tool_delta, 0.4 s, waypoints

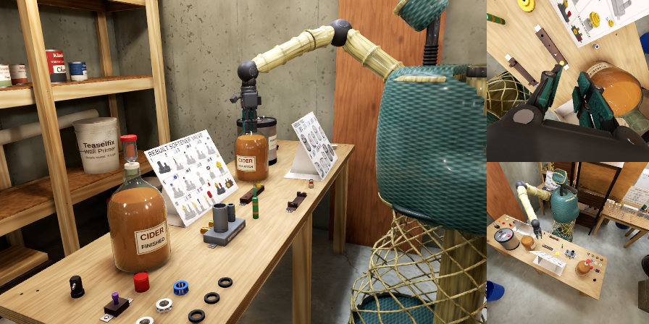R 17 280 1526, 0 100 1, -22 -1 97, 30. Base. Camera 564, -1 27 96, 100 4 0

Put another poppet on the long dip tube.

R514444626500500478500 B500500500
